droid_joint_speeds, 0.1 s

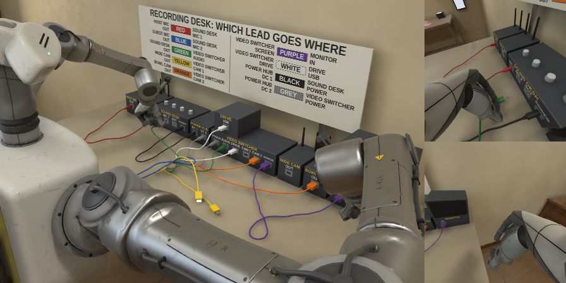R joints 124 119 -120 122 -105 55 -99, 500 -442 1093, 27 33 -91, 77 -64 0, 10, tips 17 32 122, 18 69 124, 7 47 80, -11 43 71. L joints 95 64 -120 69 -90 56 -52, 734 462 920, 35 -23 -91, 4 -97 26, 0, tips 18 -40 121, 19 -62 123, 7 -49 68, -11 -46 61. Torso joints 700. Base. Camera -210 -691 1609, 65 60 -45, 68 -73 0

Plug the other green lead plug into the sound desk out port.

[0.00, 0.01, 0.01, 0.01, 0.00, 0.01, 0.00, 0.91, 0.000, 0.000, 0.000, 0.000, 0.000, 0.000, 0.000, 0.000, 0.000, 0.000, 0.000, 0.000, -0.20, -0.21, 0.09, -0.42, 0.12, -0.06, -0.20, 1.00, 0.000, 0.000, 0.000, 0.000, 0.000, 0.000, 0.000, 0.000, 0.000, 0.000, 0.000, 0.000, 0.000, 0.000, 0.000, 0.00]
